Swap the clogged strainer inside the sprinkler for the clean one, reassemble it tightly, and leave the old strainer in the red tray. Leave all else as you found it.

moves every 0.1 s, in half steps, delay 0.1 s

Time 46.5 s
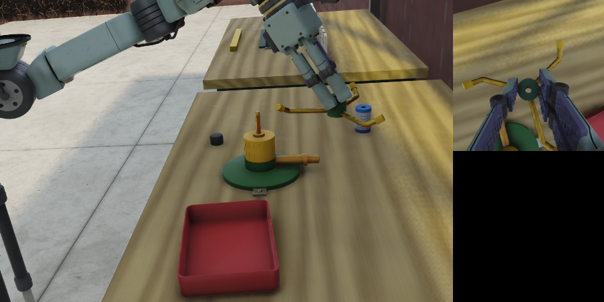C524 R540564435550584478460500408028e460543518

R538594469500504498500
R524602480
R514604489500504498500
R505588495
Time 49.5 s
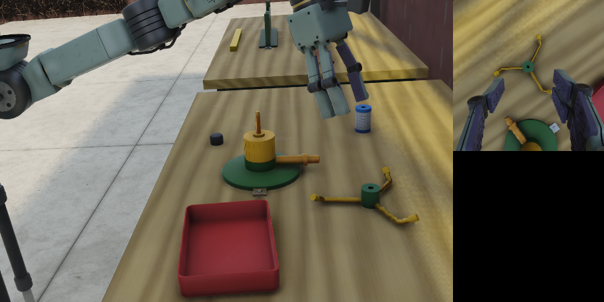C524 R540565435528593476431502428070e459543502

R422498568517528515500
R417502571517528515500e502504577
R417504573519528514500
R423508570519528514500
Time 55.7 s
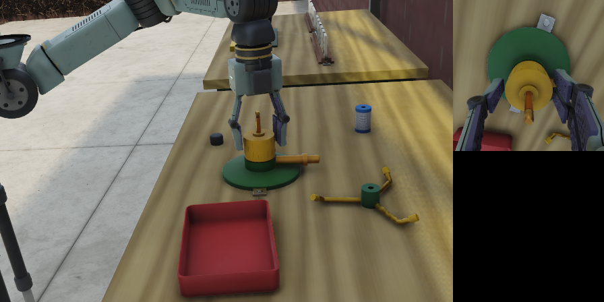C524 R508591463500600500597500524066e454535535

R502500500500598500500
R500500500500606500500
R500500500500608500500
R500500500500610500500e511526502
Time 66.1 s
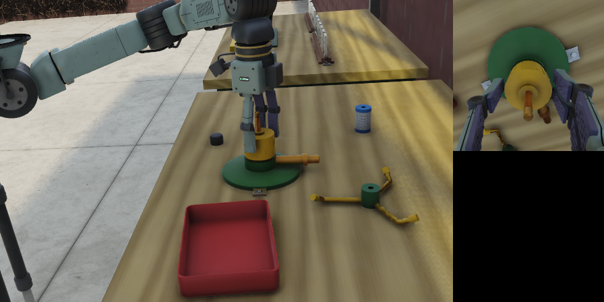C524 R508591463500600500554500584066e459550536

R500500500500520500500
hold
R500500500500500500478
hold
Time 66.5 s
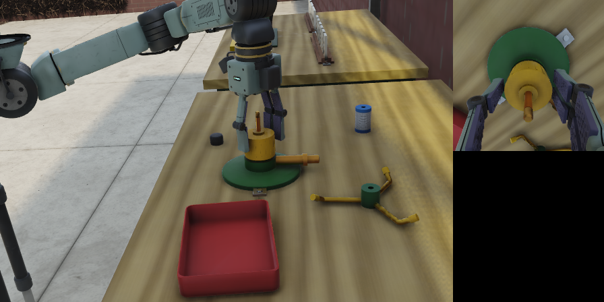C524 R508591463500600500575500567066e459551536

hold
hold
hold
hold
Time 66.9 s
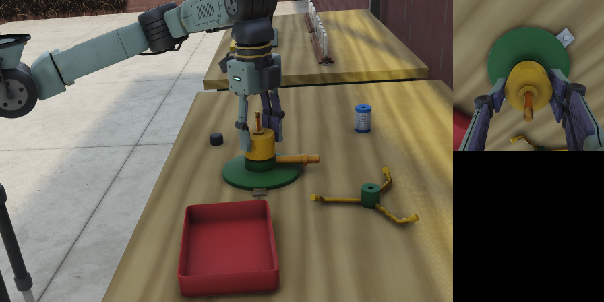C524 R508591463500600500575500566056e459551536

hold
hold
R500500500500492500500
R500500500500454500500
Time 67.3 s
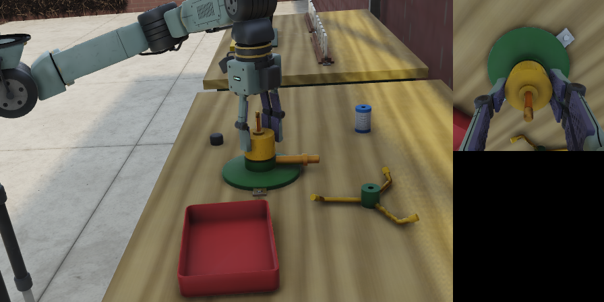C524 R508591463500600500575500566055e459551536

R500500500500412500500
R500500500500394500500
R500500500500394500500
R500500500500392500500
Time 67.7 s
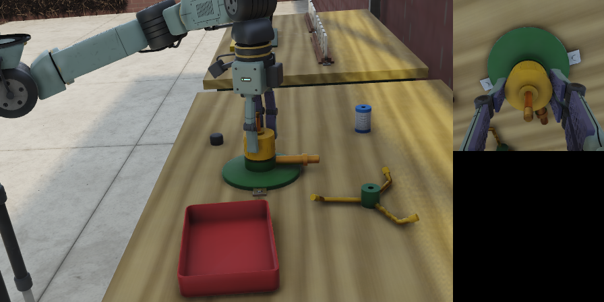C524 R508591463500600500529500596055e459549536

R500500500500390500500
R500500500500390500500
R500500500500390500500
R500500500500392500500
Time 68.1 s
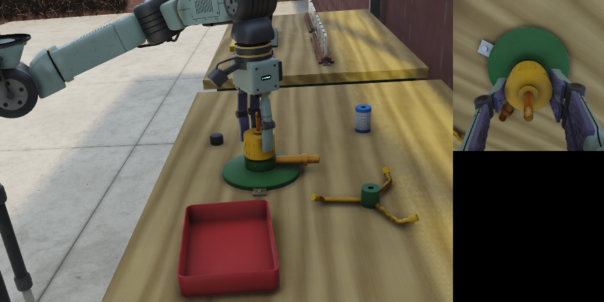C524 R508591463500600500449500586055e458545536

R500500500500390500500
R500500500500392500500
R500500500500388500500e489474498
R500500500500390500500
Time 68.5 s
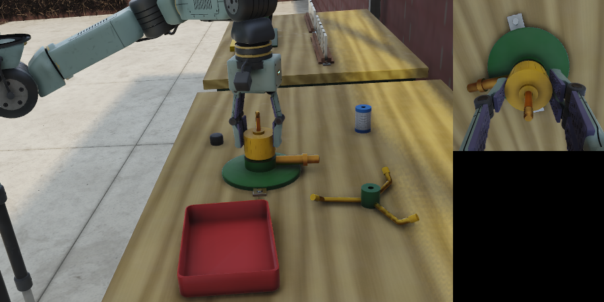C524 R508591462500600500402500521055e456541536

R500500500500392500500e500500500
R500500500500390500500
R500500500500392500500e498496500
R500500500500390500500e502504500
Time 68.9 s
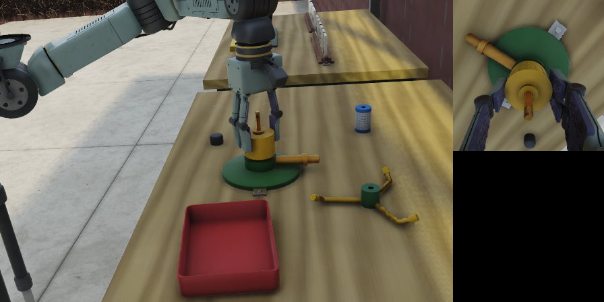C524 R508590462500600500424500435055e455539535

R500500500500388500500
R500500500500392500500e500502502
R500500500500392500500e502508502
R500500500500390500500
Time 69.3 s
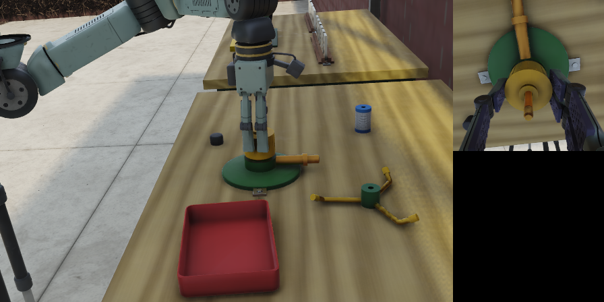C524 R508590462500600500487500401055e455539535

R500500500500388500500e500498500
R500500500500390500500e502504502
R500500500500390500500
R500500500500392500500e502504500
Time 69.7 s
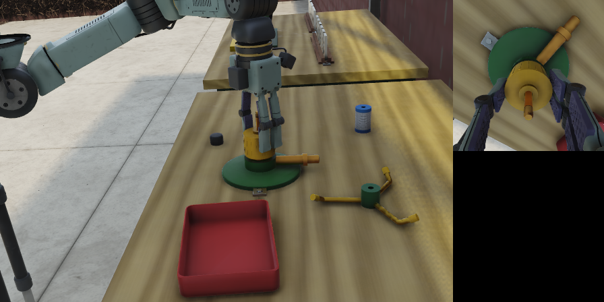C524 R508590462500600500564500424055e455539536

R500500500500392500500e504508499
R500500500500390500500
R500500500500396500500
R500500500500436500500
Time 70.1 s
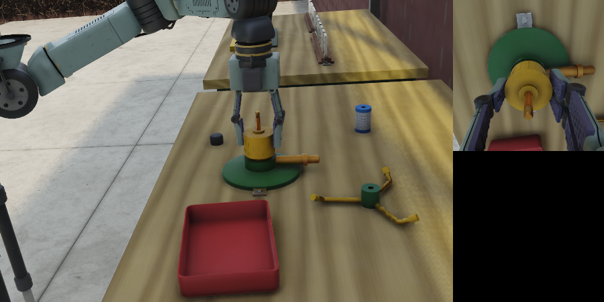C524 R508590463500600500600500495055e455538535

R500500500500478500500
hold
hold
R500500500500500500511
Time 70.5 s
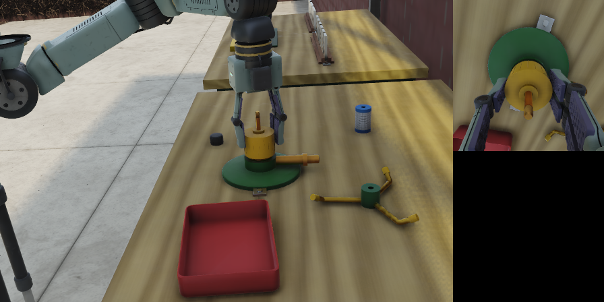C524 R508590463500600500597500524055e454536535

hold
hold
hold
R500500500500508500500
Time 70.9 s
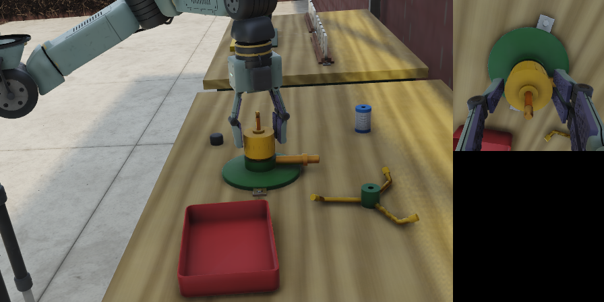C524 R508590463500600500597500524066e454536535

R500500500500544500500
R500500500500580500500
R500500500500596500500
R500500500500602500500
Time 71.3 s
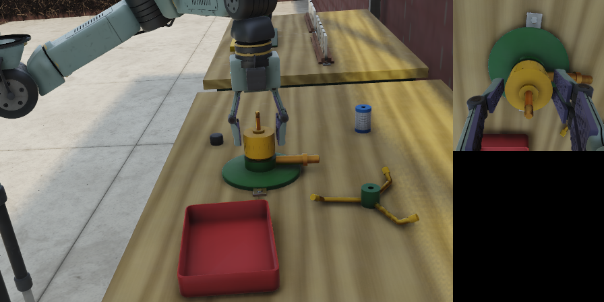C524 R508590462500600500600500493066e455538535

R500500500500602500500
R500502500502602500500
R500500500500602500500
R500500500500600500500
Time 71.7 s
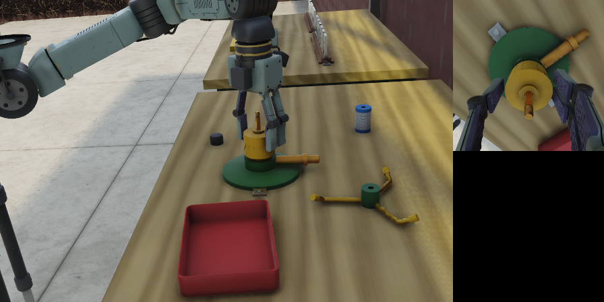C524 R508590463500600500567500426066e457542536

R500500500500600500500
R500500500500602500500
R500500500500602500500
R500500500500600500500
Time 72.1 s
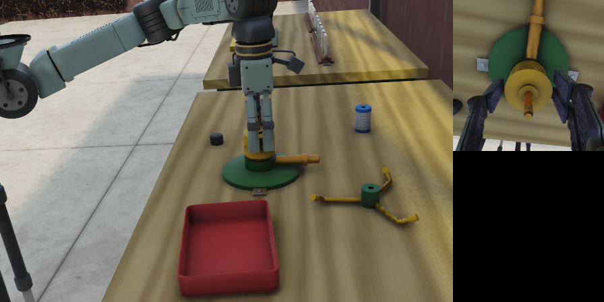C524 R508590463500600500497500400066e458546536

R500500498500600500500e506520499
R500500500500600500500
R500502500500600500500
R500500500500602500500e500498500
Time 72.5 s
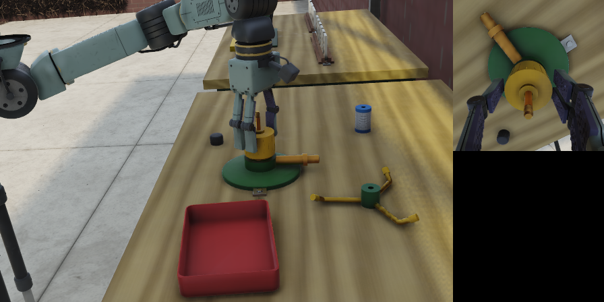C524 R508590463500600500429500430066e459549536

R500500500500600500500e496488501
R500500500500600500500
R500500500500602500500
R500500500500598500500
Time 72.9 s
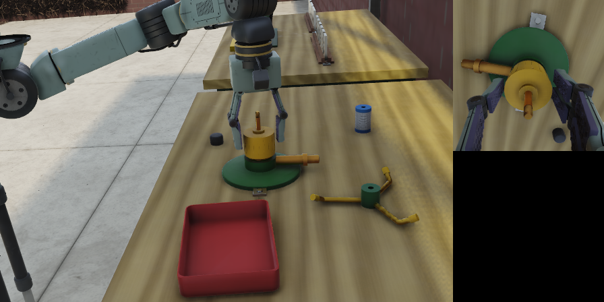C524 R508590463500600500400500500066e459549536

R500500500500600500500e500496500
R500500500500602500500e496486501
R500500500500600500500
R500500500500594500500
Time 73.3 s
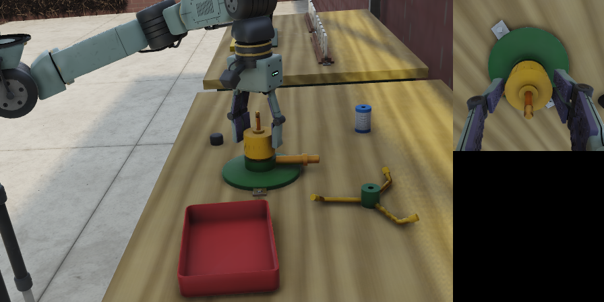C524 R508590463500600500427500569066e459549536

R502500500500558500500
R500500500500520500500
hold
R500500500500498500478
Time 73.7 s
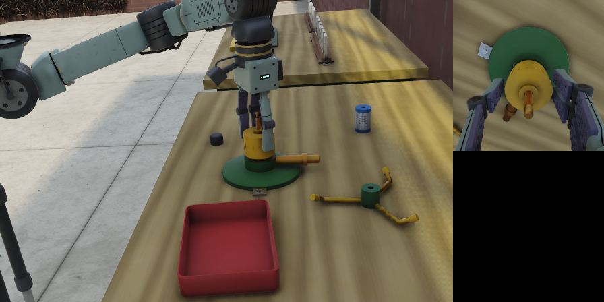C524 R508590462500600500465500594066e459550536

hold
hold
hold
hold
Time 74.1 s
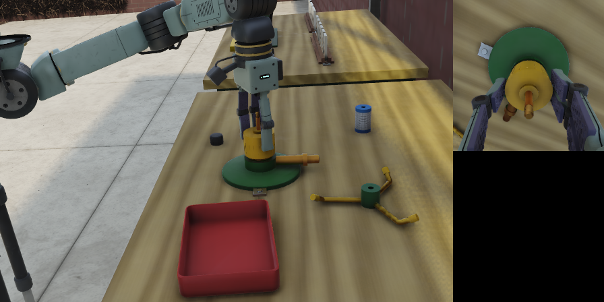C524 R508590462500600500465500593056e459550536

hold
hold
hold
R500500500500494500500
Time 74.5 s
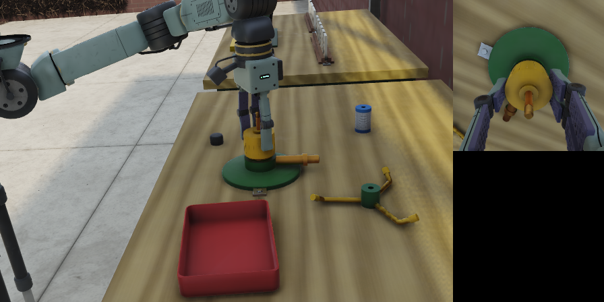C524 R508590462500600500465500594055e459550536

R500500500500458500500
R500500500500420500500
R500500500500404500500
R500500500500400500500
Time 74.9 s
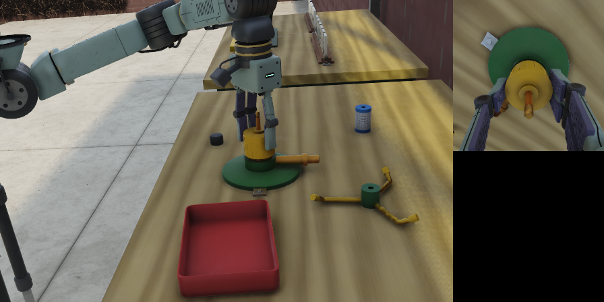C524 R508590462500600500437500578055e459549536

R500500500500400500500
R500500500500400500500
R500500500500400500500
R500500500500400500500
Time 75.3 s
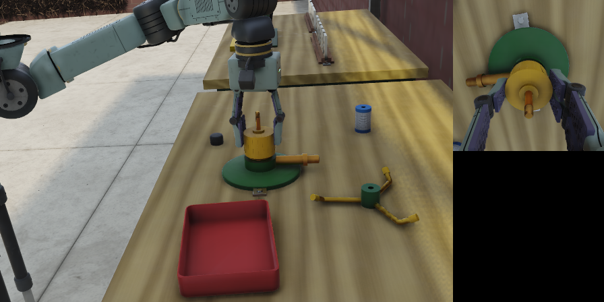C524 R508590463500600500401500513055e458546536

R500500500500400500500
R500500500500398500500
R500500500500398500500
R500500500500400500500
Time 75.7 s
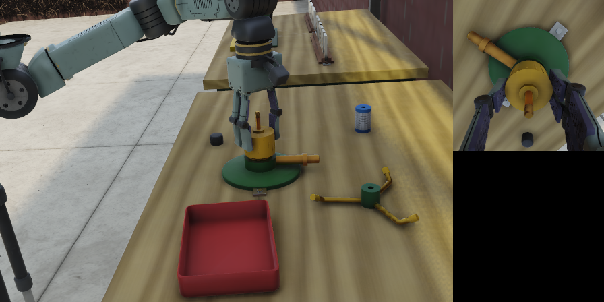C524 R508590463500600500420500440055e456542536

R500500500500400500500
R500500500500398500500e498494500
R500500500500400500500e502504502
R500500500500398500500
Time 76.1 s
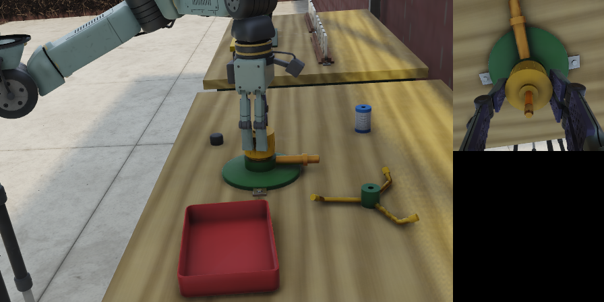C524 R508590463500600500482500402055e455539535

R500500500500398500500e500500500
R500500500500400500500e504508499
R500500500500400500500
R500500500500400500500e502500498
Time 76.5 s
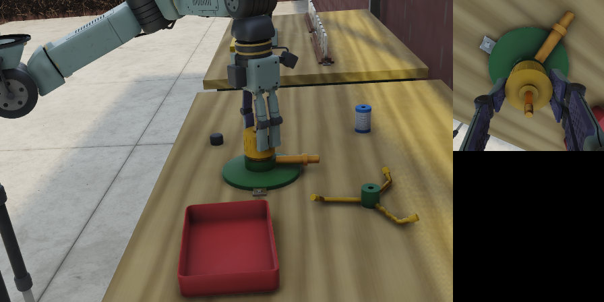C524 R508590463500600500556500417055e455539536

R500500500500400500500e504506499
R500500500500398500500
R500500500500400500500
R500500500500406500500
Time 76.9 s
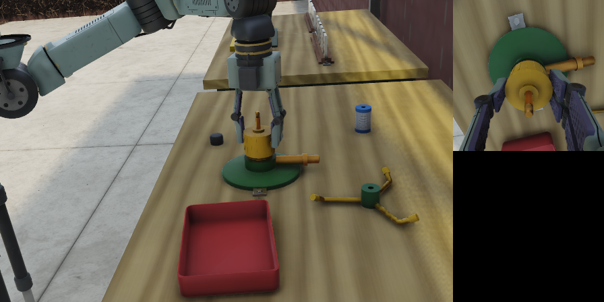C524 R508590462500600500598500479055e455538535

R500496500500440500500
R500492500500480500500
R500492500
hold
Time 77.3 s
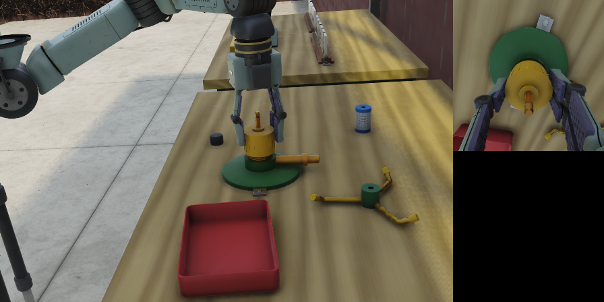C524 R508589462500600500597500524055e454535535

hold
hold
R500486500
R500468500
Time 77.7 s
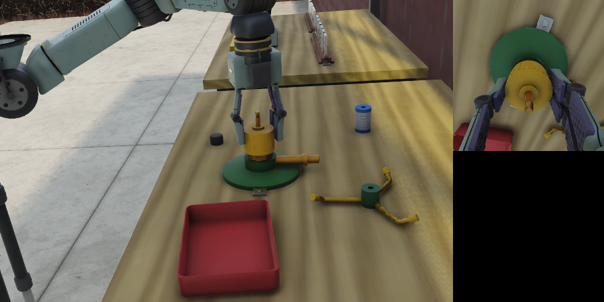C524 R508588462500600500597500524055e454535535

R500440500
R500418500
R500416500
R501428504502504500500
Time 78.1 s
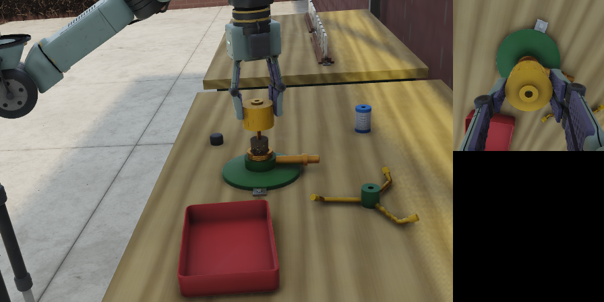C524 R508574462500600499597500524055e452530532

R508446521500514500500
R514466538500524500500
R523482561500532500500
R528492576500536500500
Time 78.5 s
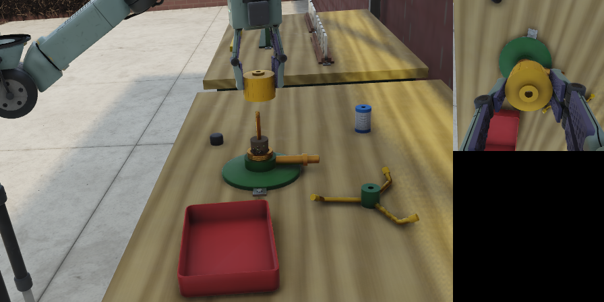C524 R510564468500600500599500511055e450526531

R530500582500538500500
R529506578500536500500
R525516570502536500500
R522528563502538500500
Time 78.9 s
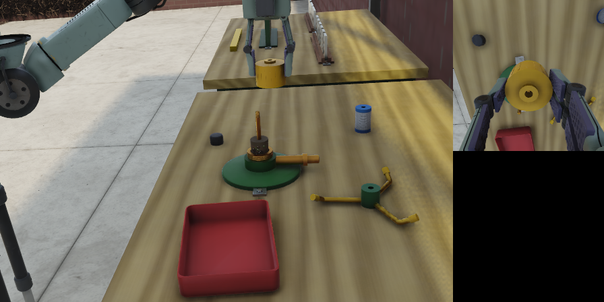C524 R516564486500600499598500482055e449529540

R519542553502538500500
R516552546500538500500
R512562536500536500500e506542536
R510572529500536500500
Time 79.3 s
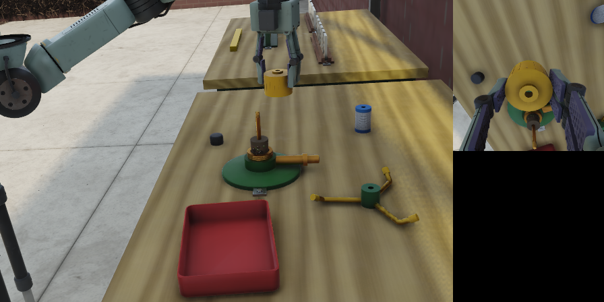C524 R520574497500600500589500455055e449534547

R508582519500536500500
R505588513500536500500
R502576508500530500500
R501558504500520500500
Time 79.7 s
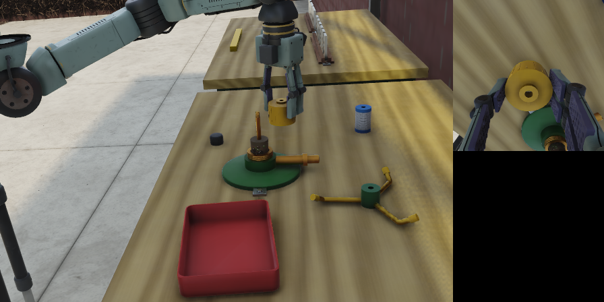C524 R522592501500600500574500433055e450545554

R500538500500510500500
R500526498
R500512500
hold
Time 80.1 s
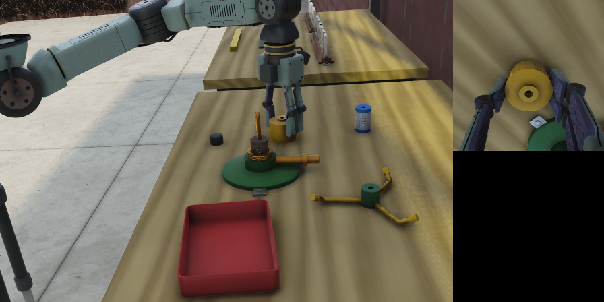C524 R522600501500600500569500428055e451550556

hold
R500502500500500500515
hold
hold
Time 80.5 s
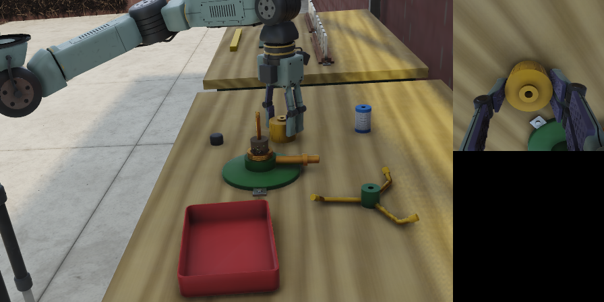C524 R522600501500600500569500428059e451550556

hold
hold
hold
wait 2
R500488500
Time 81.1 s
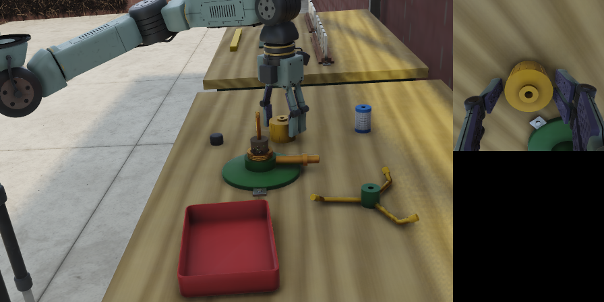C524 R522600501500600500569500428070e451550556

R500472500
R500446500502504498500
R500428500503508495500
R499418496505518493500
